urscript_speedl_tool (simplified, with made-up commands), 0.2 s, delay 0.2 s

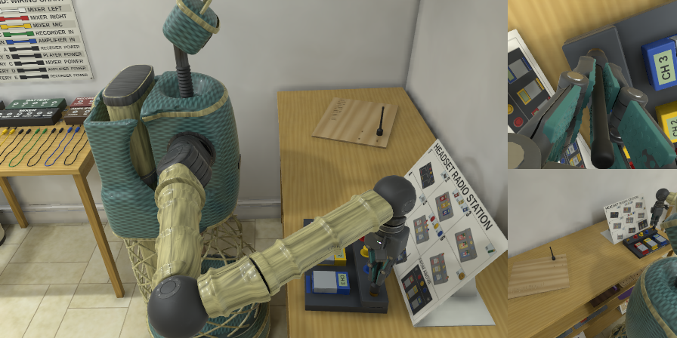R 262 790 687, 0 100 0, -75 0 66, 8. Base. Camera 901, -3 57 82, 100 5 0

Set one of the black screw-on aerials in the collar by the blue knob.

speedl(in_tool([0.009, -0.024, 0.000, 0.02, -0.05, 1.94]), a=5)
rq_move(255)
set_base([0.000, 0.000, 0.00])
